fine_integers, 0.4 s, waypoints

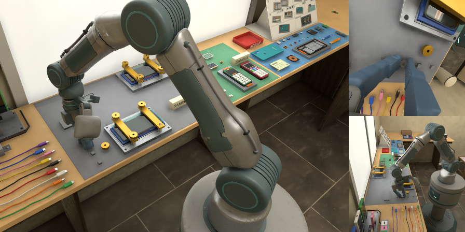R 529 8 12, -24 11 -96, -88 39 27, 15. Base. Camera 22 474 760, 30 -67 -68, -88 -47 6
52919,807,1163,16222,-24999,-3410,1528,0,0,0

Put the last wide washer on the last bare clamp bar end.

52924,808,1135,16276,-25060,-3274,1433,32,21,6
